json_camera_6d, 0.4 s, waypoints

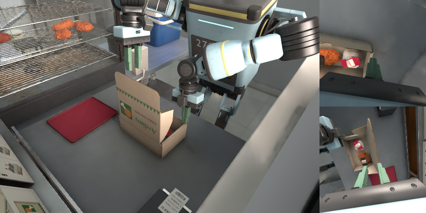R -87 -134 653, -4 89 46, -65 32 -69, 28. L 101 52 782, -2 90 44, 76 30 -57, 0. Base. Camera 630, 3 -79 -61
{"right": {"position": [-0.087, -0.134, 0.653], "rotation": [0.758, 0.325, -0.565, -0.651, 0.325, -0.686], "gripper": 0.028}, "left": {"position": [0.101, 0.052, 0.782], "rotation": [0.647, -0.323, 0.690, 0.762, 0.303, -0.572], "gripper": 0.000}, "base": [0.000, 0.000, 0.000]}

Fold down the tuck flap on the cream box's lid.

{"right": {"position": [-0.091, -0.130, 0.651], "rotation": [0.758, 0.325, -0.565, -0.651, 0.325, -0.687], "gripper": 0.028}, "left": {"position": [0.100, 0.054, 0.784], "rotation": [0.648, -0.323, 0.690, 0.762, 0.303, -0.573], "gripper": 0.000}, "base": [0.000, 0.000, 0.000]}
